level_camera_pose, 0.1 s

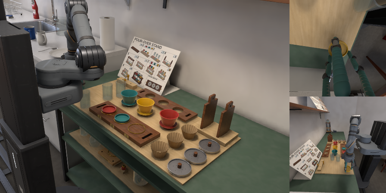R -368 655 1370, 0 100 1, 15 1 -99, 72. Base. Camera 1500, 2 46 89, 100 -5 0
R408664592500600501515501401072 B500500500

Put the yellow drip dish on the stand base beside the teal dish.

R410651590500600500515500401066
